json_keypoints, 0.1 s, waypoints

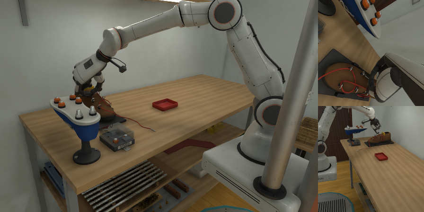R 671 425 112, 48 -22 -85, 14 97 -18, 0, tips 24 58 154, 26 76 156, 10 63 92, -14 61 82, -30 58 74. Base. Camera -268 726 445, 75 -55 -37, -58 -82 4
{"arm": {"points": [613.3, 451.4, 213.3, 669.8, 414.8, 113.5, 672.5, 434.3, 109.9], "thumb": [24.2, 58.2, 154.2], "index": [26.4, 75.6, 156.5], "middle": [9.6, 63.2, 91.8], "ring": [-14.0, 60.6, 81.8], "little": [-30.4, 58.4, 74.4]}, "base": [0.0, 0.0, 0.000]}

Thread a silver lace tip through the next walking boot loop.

{"arm": {"points": [606.4, 453.2, 207.8, 662.3, 416.3, 107.7, 665.0, 435.8, 104.0], "thumb": [24.4, 60.8, 152.9], "index": [26.6, 72.6, 154.9], "middle": [9.6, 63.3, 92.6], "ring": [-14.1, 60.3, 81.6], "little": [-30.2, 58.0, 75.0]}, "base": [0.0, -0.1, 0.000]}
